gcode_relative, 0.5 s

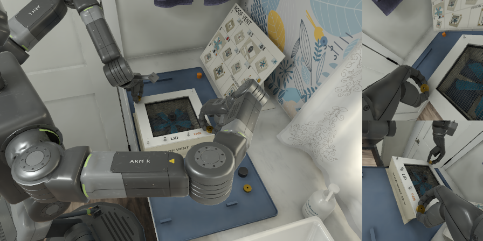R 502 -203 111, 0 -1 -100, -25 97 -1, 16, tips 15 32 124, 24 63 125, 7 62 125, -10 41 58, -21 40 53. L 384 71 111, 0 0 -100, -68 -73 0, 16, tips 16 -32 124, 24 -63 125, 6 -64 125, -10 -40 59, -21 -41 54. Base. Camera 38 -630 822, 42 53 -74, 80 -61 2

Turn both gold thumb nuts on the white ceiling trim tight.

T1 G91 G1 X-1.1 Y-0.2 Z0.2 A-0.2 B0.0 C-46.6 S1.3
T1 M100 (ring) -0.3 0.8 -0.9
T1 M100 (little) -0.7 1.7 -1.8
T2 G91 G1 X0.5 Y0.7 Z-0.4 A0.0 B-0.1 C-46.5 S0.6
T2 M100 (thumb) -0.7 0.4 0.9
T2 M100 (index) -0.3 -0.2 0.0
T2 M100 (ring) -0.4 -1.4 -2.4
T2 M100 (little) -0.2 -0.5 -1.4
